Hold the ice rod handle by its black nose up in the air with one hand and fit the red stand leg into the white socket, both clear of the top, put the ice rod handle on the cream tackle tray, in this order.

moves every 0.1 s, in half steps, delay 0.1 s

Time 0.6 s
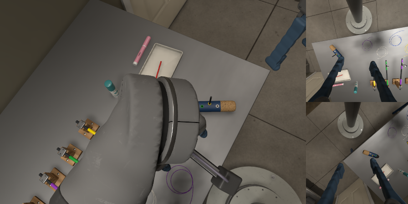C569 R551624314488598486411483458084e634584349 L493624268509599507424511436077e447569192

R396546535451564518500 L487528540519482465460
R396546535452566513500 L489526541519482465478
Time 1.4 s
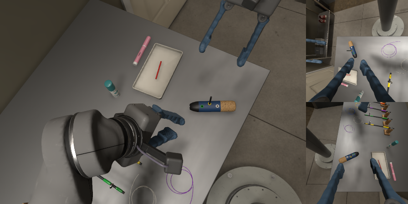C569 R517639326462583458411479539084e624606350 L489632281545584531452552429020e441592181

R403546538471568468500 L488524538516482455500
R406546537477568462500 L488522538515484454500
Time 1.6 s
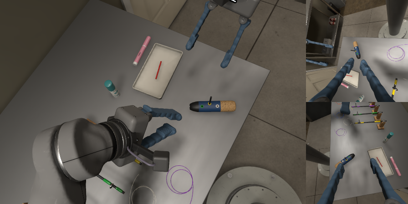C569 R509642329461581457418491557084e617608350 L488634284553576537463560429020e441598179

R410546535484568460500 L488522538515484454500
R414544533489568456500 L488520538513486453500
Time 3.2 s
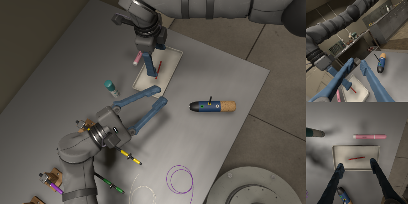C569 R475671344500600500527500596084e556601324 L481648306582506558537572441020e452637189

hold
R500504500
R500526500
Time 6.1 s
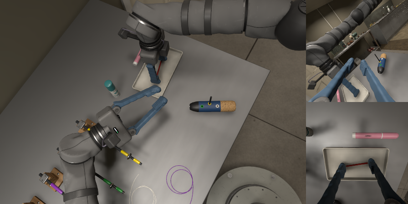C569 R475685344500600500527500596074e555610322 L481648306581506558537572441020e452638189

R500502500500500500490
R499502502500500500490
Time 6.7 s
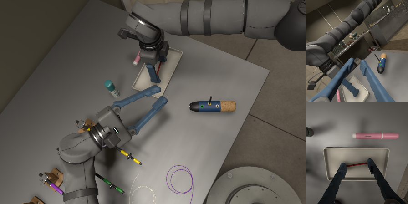C569 R475685343500600500527500596067e555610322 L481648306581506558537572441020e452638189

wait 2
R503468495497500501500
R506436487493498503500
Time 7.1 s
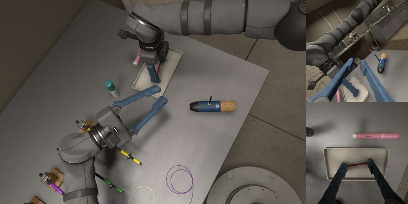C569 R475685343500600500527500596067e555610322 L481648306581506558537572441020e452638189

R514408473480496508500
R523402455464492514500
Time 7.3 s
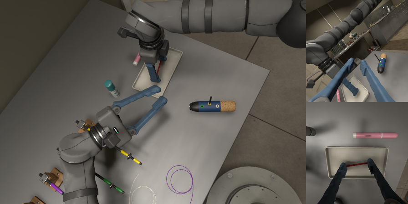C569 R475682343499600499527501596067e556608324 L481648306581506558537571441020e452638189

R533410435449490521500 L502500501
R540414421440486524500 L503500502
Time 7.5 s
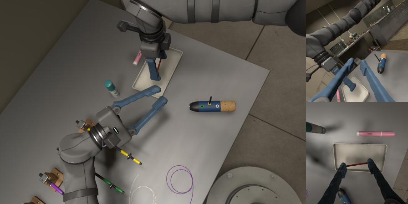C569 R476674340496600492525509596067e561605328 L481648306581506558537572441020e452638189

R544420411436486529500 L507500505498502499500
R548424409436486529500 L508500506499504497500
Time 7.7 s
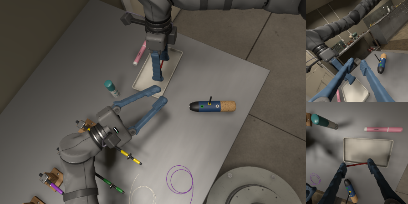C569 R479667334490597477521525595067e568605334 L481648307581506558537572441020e452638189

R546430415442488528500 L508498506
R541436426451490525500 L508498506499504497500
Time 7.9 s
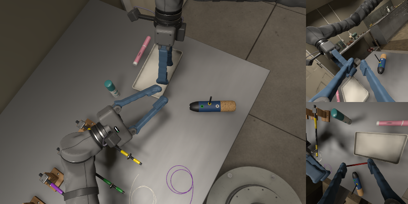C569 R483660327484590460515542590067e576607338 L481648307582505557537571440020e453638190

R533446442463492518500 L505498506
R522456457474494513500 L507500507498502499500
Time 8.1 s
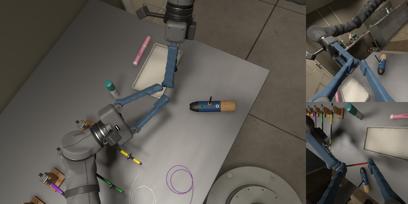C569 R487655320479582447509555583067e582611341 L482648307582505556537571440020e453638191

R513472475 L507500505498502499500
R506486487491498503500
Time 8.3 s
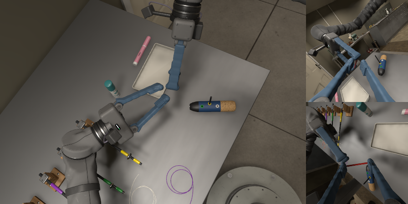C569 R489651316476577440505562578067e586614342 L483648308583505556537570439020e453638192

hold
hold
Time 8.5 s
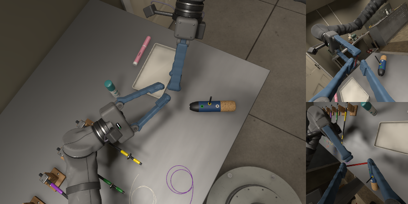C569 R489649315475575438503564576067e587614342 L483648308583505555537570439020e453638192

hold
L517502514
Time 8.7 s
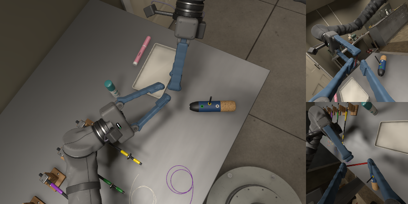C569 R490649315476574437503565576067e587614342 L483648308583505555537570439020e453638192

L535502527498502499500
L545504533
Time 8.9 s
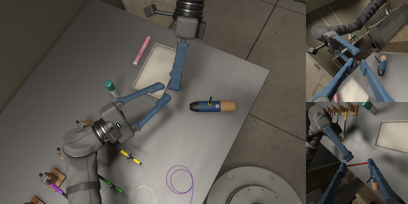C569 R490649315476574437503565576067e587614342 L483648309583505555537570439020e453638193

L538502529
L524502519
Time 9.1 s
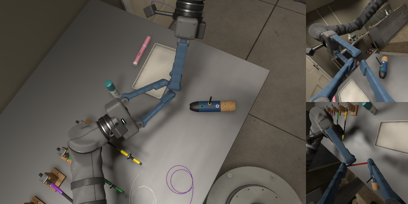C569 R490649315476574437503565576067e587614342 L487648311584505555537569438020e454639195

hold
L505500503
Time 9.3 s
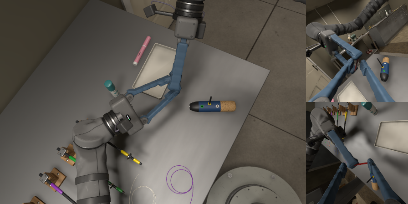C569 R490649315476574437503565576067e587614342 L490648313584505554537569438020e455639197

L502500501500500500480
hold
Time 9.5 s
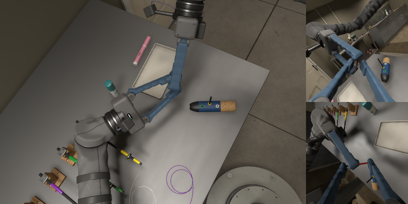C569 R490649315476574437503565576067e587614342 L490648314584505554537569438020e455639197

hold
hold
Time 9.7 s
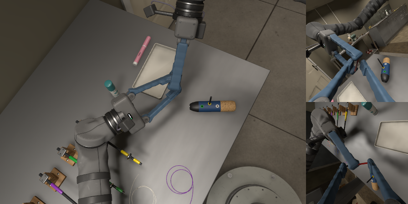C569 R490649315476574437503565576067e587614342 L490648314584505554537569438019e455639197

hold
hold
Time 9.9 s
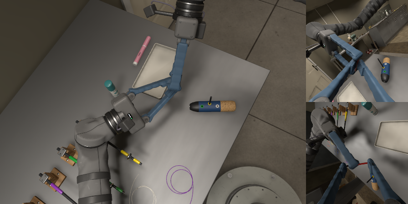C569 R490649315476574437503565576067e587614342 L490648314584505554537569438003e455639197

hold
R500500500
hold
hold
R500500500500500500517
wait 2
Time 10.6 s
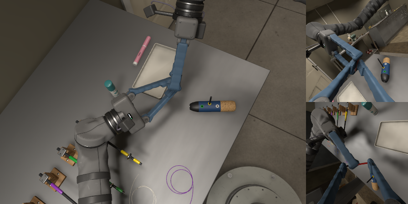C569 R490649315476574437503565576067e587614342 L490648314584505554537569438003e455639197

hold
hold
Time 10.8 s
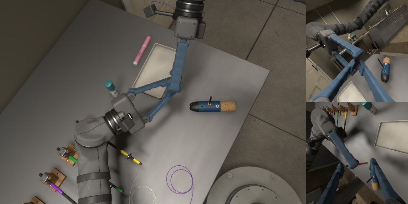C569 R490649315476574437503565576084e587614342 L490648314584505554537569438003e455639197

hold
R507490507503500499500e504500501 L484498491
R519472518507500500500 L454494478496498499500
